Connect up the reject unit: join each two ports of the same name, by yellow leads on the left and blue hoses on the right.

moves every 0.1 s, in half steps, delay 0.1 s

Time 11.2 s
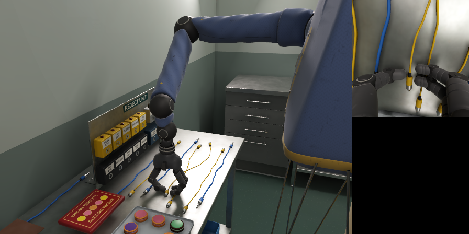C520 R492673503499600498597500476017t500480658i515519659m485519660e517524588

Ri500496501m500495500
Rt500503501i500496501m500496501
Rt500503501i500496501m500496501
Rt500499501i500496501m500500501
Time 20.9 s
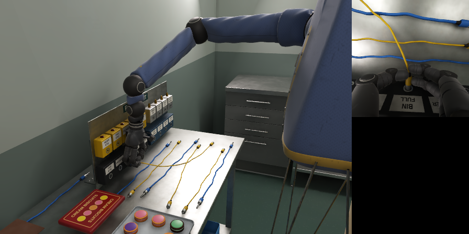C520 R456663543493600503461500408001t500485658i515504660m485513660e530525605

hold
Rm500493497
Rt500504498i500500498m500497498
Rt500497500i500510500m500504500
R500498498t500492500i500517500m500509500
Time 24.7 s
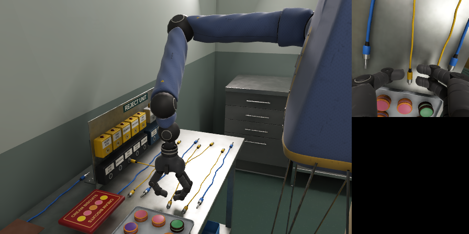C520 R495668486500600498597500476024t500476658i515523660m485523660e510523576

R500524498e500518500
Re500510500
R504504497
hold
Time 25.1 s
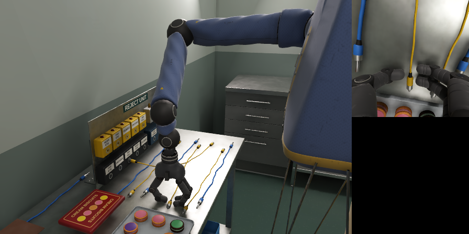C520 R495673485499600498597500477024t500476658i515522659m485523660e510526575

hold
Rt500503500i500497501m500496500
Rt500504500i500496501
Rm500496501
Rt500503501i500496501m500496501
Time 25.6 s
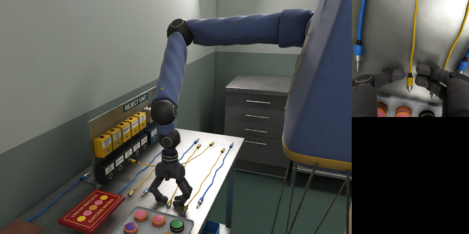C520 R495673485499600498597500477019t500478658i515520659m485520660e510526575

Rt500503501i500496501m500495500
Ri500496501m500495500
Rt500503500i500496501m500495500
Rt500504500i500496500m500495500
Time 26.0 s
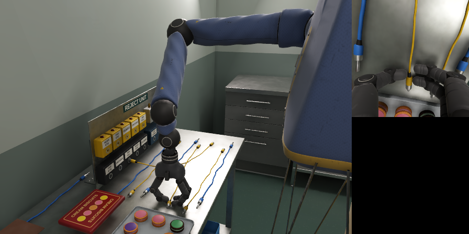C520 R495673485499600498597500477011t500482658i515515660m485515660e510526575

Rt500499500i500496500m500499500
Ri500496501m500501500
Ri500496501
Ri500496501
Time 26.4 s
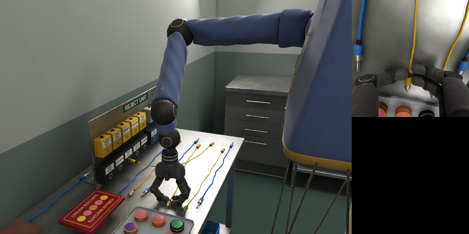C520 R495673485499600498597500477007t500483658i515511659m485513660e510526575

Ri500496501
Ri500496501
Ri500496500
Rt500502500i500501500m500499500
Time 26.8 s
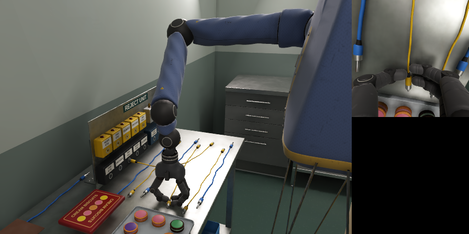C520 R495673485499600498597500477006t500482658i515506660m485514660e510526575

Rt500505499i500500499m500497499
Rt500506498i500498499m500495498
R502500498
R502490498t500505498i500497499
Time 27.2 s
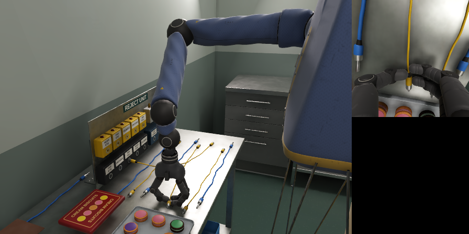C520 R495673485499600498597500477003t500484658i515506659m485513660e510526575

R502476498
R502454498
R502440498t500503499i500498499m500497499
R500438498t500502499e505456509
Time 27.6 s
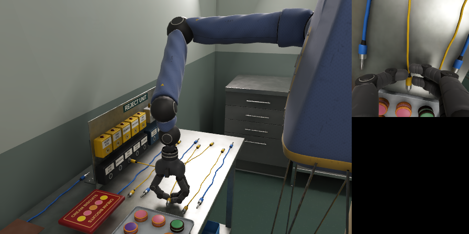C520 R495669485499600497597500477003t500484658i515506659m485513660e510523576

R502450498e503462506
R502472498t500503499
R499488496
hold
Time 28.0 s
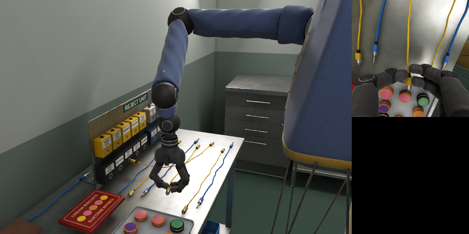C520 R495658486499600497597501477003t500484658i515506660m485513660e511514577

hold
hold
R502498498
R500498500i500498499
R495496505500510500500
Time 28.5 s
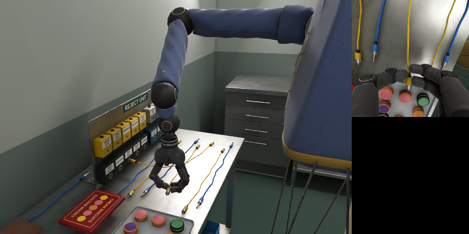C520 R495658485499600497597500477003t500484659i515506660m485513660e511515577

R486492514500526500500t500504498m500496498
R478490526500542500500
R470488533500554500500i500497498e519506536
R467486537500562500500t500505498i500496498m500495498e519506532
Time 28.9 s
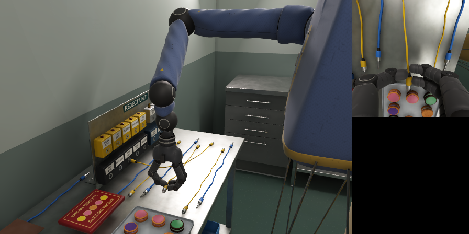C520 R492657489499600497592500460003t500484659i515506660m485513660e513515580

R465484538500562500500t500505497e519502532
R465484538500562500500t500506497i500495498m500494498
R467486535502562500500t500507496i500495497m500493497
R465486538502562500500i500494497
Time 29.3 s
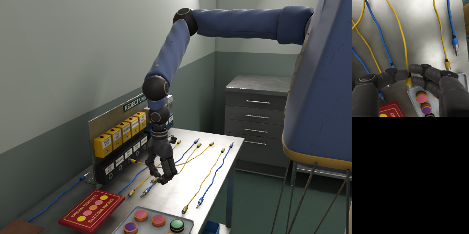C520 R484654497498600498564500423002t500484658i515505660m485513660e517516588

R465484538502562502500t500508496
R465486538500562502500
R465484538500564500500m500493496
R463488538502562500500e511504517
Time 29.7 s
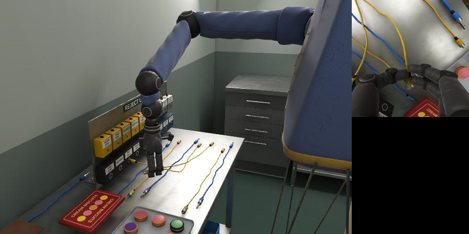C520 R477652506497600499522500403001t500485658i515505660m485513660e521518593

R461492538502562500500e508504513
R451500540502560502500e505514509
R444510543500554502500e503522508
R445526537500538500500
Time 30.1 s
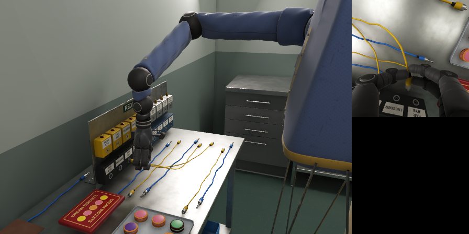C520 R467651515497600501476500403001t500485658i515505660m485513660e523520596

R450536530500522500500
R458532518502510502500m500493497
R471526510
R482514505
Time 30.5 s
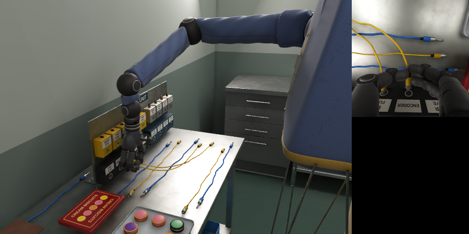C520 R456658523498600501457500410001t500485658i515505660m485513660e522526595

R490508503500498502500t500506497i500495498
Rt500504498i500497499m500495498
R500500498
Rt500504498
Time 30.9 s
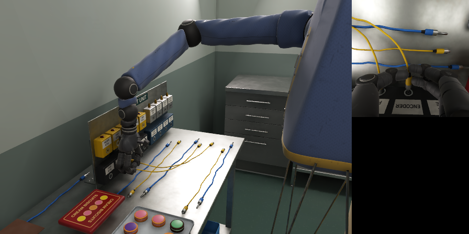C520 R454660524497600501457500409001t500485659i515505660m485513661e521527594

hold
hold
hold
R496502501500498502500
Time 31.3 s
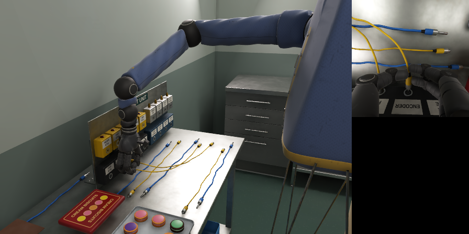C520 R453660524497600501458500409002t500484659i515505660m485513661e521527594

R490506503503496504500
R487506506503496504500
R484500504
R484496504
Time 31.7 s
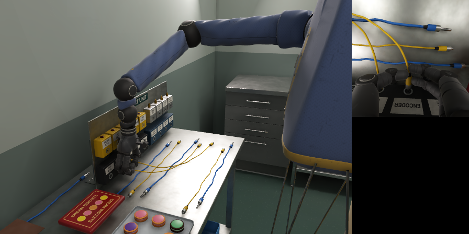C520 R451662525495600502460500408002t500484659i515505660m485513661e521528593

R484496504500500500500
R482496505t500505498i500496498
R481496507t500506497i500496497m500494497
Rt500507497i500495497m500493497e495494493
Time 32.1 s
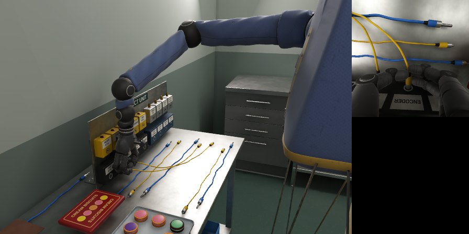C520 R449661526495600502460500408001t500485659i515505660m485513661e520528593

Rt500507496
R498498498t500508496i500494497m500492497
R505498495
R505498495m500492496
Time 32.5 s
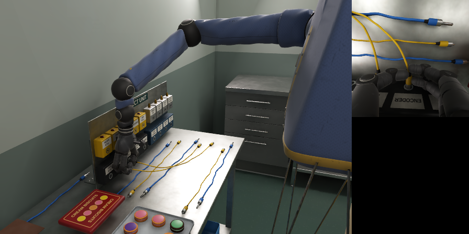C520 R449661526495600503460500408001t500485659i515504660m485513661e520527592

hold
hold
Ri500495497
Rt500504497i500501498m500497497
Rt500497499i500511499m500504499
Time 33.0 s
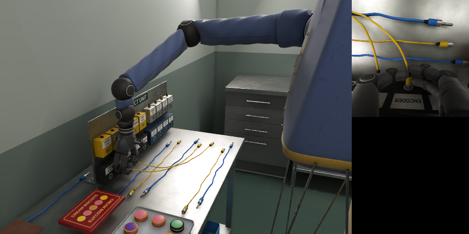C520 R449662526495600502460500408001t500485659i515504660m485512661e520527593

R503494495t500492501i500517500m500509500
R507478493t500491501i500516500m500510500
R515460492i500510500m500507500
R532446485500500498500i500504500m500503500
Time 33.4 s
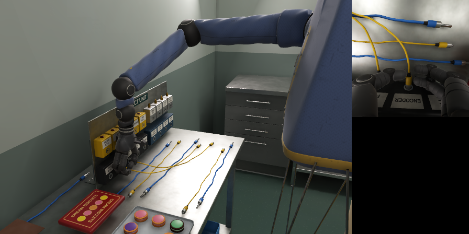C520 R450660526495600502460500408018t500478659i515519660m485520660e521526593

R550440480
R565438488497500496500
R568442508497500494500e532464542
R551462547499498494500e540468549
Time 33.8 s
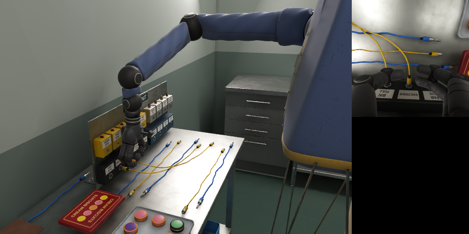C520 R459648523496600501460500408025t500475659i515523660m485523660e524520599

R528484577499498494500t500501499
R497512575
R476536554499500496500t500501500
R466546529
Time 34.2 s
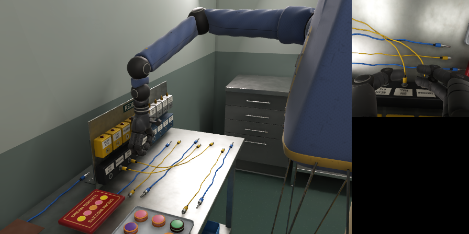C520 R466644536499600500461500408024t500476658i515523660m485523660e533516608

R466546515
R475542508
R485538506e488526488
R492534503e490522489
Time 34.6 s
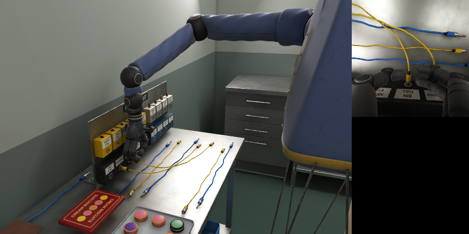C520 R458655541501600500461500408024t500476659i515523660m485523660e530523606

R496530501e495522493
R498516498
hold
hold
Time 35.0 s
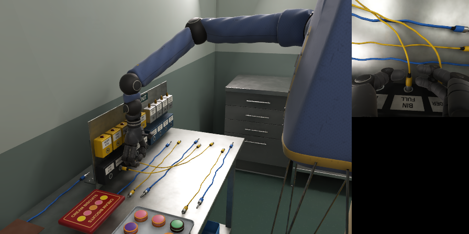C520 R457661542500600500461500408024t500476659i515523660m485523660e529526604

hold
hold
hold
R500496498
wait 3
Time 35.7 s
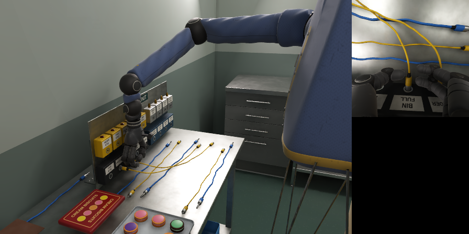C520 R457661542500600500461500408024t500476659i515523660m485523660e529526604

Rt500505500i500495500m500495500
hold
Rm500495500
Rt500503500i500495500m500495500
Rt500503500i500495500m500495500
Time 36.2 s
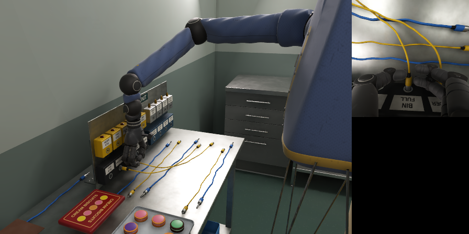C520 R457661542500600500461500408014t500481659i515518660m485518660e529526604

Rt500503500m500495500
Rt500504500i500495500m500495500
Rt500504500i500495500m500495500
Rt500499500m500501500
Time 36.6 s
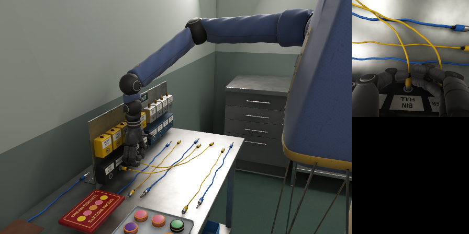C520 R457661542500600500461500408005t500485659i515512660m485513660e529526604

Ri500495500m500501499
Rt500503498i500499499m500497498
Rt500506497i500498499m500494498
Rt500508496i500497498m500492497
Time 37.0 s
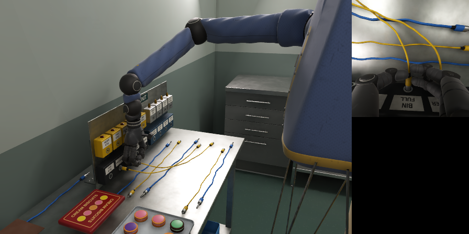C520 R457661542500600500461500408003t500485658i515508659m485513660e529526604

hold
Rm500492496
Rt500507497i500498499m500492497
hold
Rt500507496
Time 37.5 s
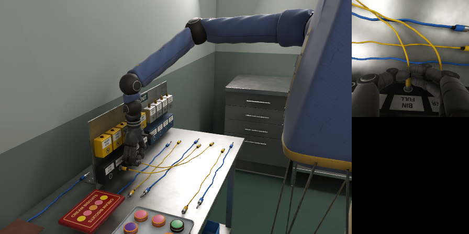C520 R457661542500600500461500408000t500487658i515506658m485512660e529526604

hold
R498498498
R492498501
R486498504
R483496507500500500500
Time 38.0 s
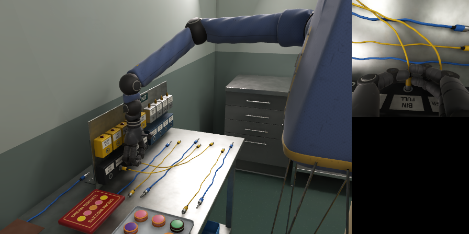C520 R457661542500600500461500408000t500487658i515506658m485512661e529526604

R481496507
hold
R488498504
R498498498
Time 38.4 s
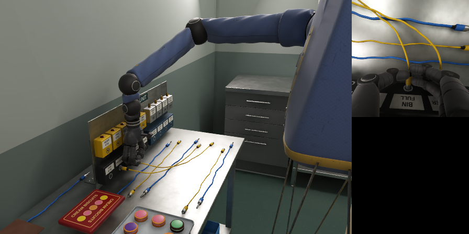C520 R456661542501600500461500408000t500487658i515506659m485512661e529526604

R503496495
hold
hold
Rm500491496
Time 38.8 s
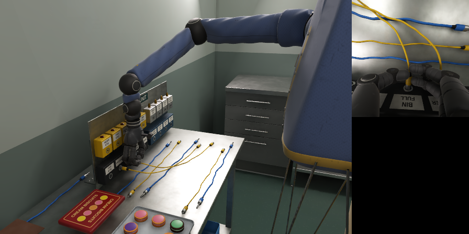C520 R456661542500600500461500408000t500487658i515506659m485512661e529526604

Rt500503497i500502499m500496497
R502498498t500495500i500510501m500504499
R504494497t500490501i500515501m500510499
R507478495t500489502i500513502m500510500
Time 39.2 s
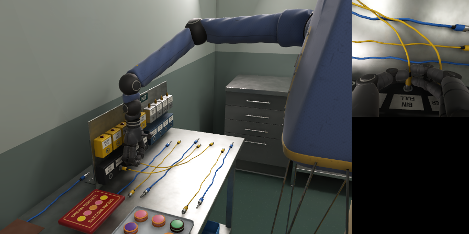C520 R456661542500600500461500408006t500484658i515512659m485514660e529526604

R515460492t500493500i500508501
R530446485502500500500t500498499e508468511
R550440480504500497500e510462513
R565440488506500497500e517460518
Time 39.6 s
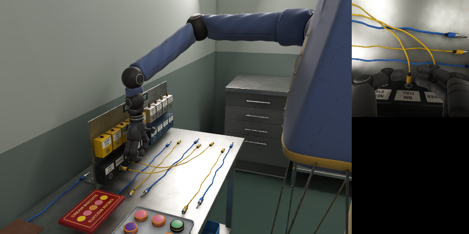C520 R461653540500600501461501408024t500476658i515522660m485523660e531522606

R572446508507500495500
R565464543507500495500
R556480577507500495500
R545488596507500495500e551482547
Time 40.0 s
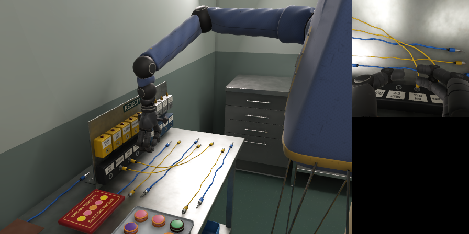C520 R475643546502600506461506408024t500476658i515522660m485523660e537513612

R543490601507500495500e556482548
R541492601507500495500e555484544
R541490599508500497500
R540490595508500497500
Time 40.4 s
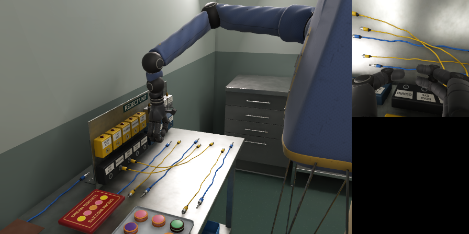C520 R484642568504599511461511409024t500476658i515522660m485523660e549509623

R543490599508500497500
R541492599510500497500e554490534
R541498597510500497500e551488531
R535518584508500497500
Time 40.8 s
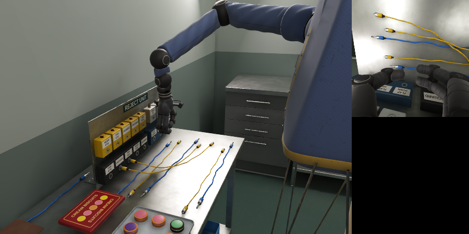C520 R493641590506599516462517409024t500476658i515522660m485523660e562507632

R531542570506500497500
R518564542
R509578517e490548498
R502568502502500500500
